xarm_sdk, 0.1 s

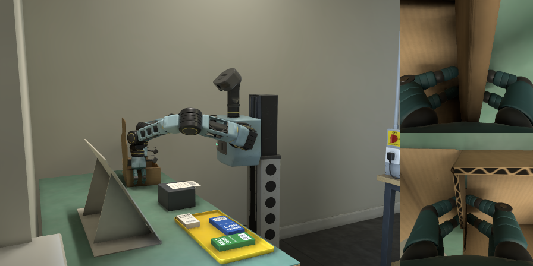R 533 -118 21, 19 1 -98, -9 100 0, 0, tips 17 -10 128, 19 5 125, -19 5 124, -19 -9 125. L 535 111 5, -1 9 -100, -8 99 9, 16, tips 19 14 109, 19 -18 108, -19 -19 109, -19 14 109. Base. Camera 589 1737 456, -20 -97 -13, -98 21 -1
right.set_servo_cartesian([533.4, -117.7, 20.7, -179.8, 10.9, -174.8])
right.set_gripper_position(0)
right.move_thumb(17.4, -10.3, 128.3)
right.move_index(18.6, 4.9, 124.9)
right.move_middle(-18.6, 5.4, 123.7)
right.move_ring(-18.6, -9.2, 125.2)
left.set_servo_cartesian([535.1, 111.1, 5.2, 175.1, 0.0, -175.6])
left.set_gripper_position(123)
left.move_thumb(18.6, 14.3, 109.1)
left.move_index(18.6, -18.1, 107.6)
left.move_middle(-18.6, -19.2, 108.8)
left.move_ring(-18.6, 14.3, 109.0)
base.move(0.0, 0.0, 0.0)

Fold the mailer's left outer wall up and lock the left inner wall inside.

right.set_servo_cartesian([535.1, -117.4, 16.2, -179.8, 10.7, -174.7])
right.move_thumb(17.5, -7.3, 127.3)
right.move_index(18.6, 1.4, 123.5)
right.move_middle(-18.6, -0.5, 120.9)
right.move_ring(-18.6, -2.5, 122.4)
left.set_servo_cartesian([535.0, 110.7, -5.9, 175.1, -0.1, -175.6])
left.set_gripper_position(103)
left.move_thumb(18.6, 14.7, 109.2)
left.move_index(18.6, -15.2, 107.5)
left.move_middle(-18.6, -19.5, 108.8)
left.move_ring(-18.6, 14.0, 109.3)
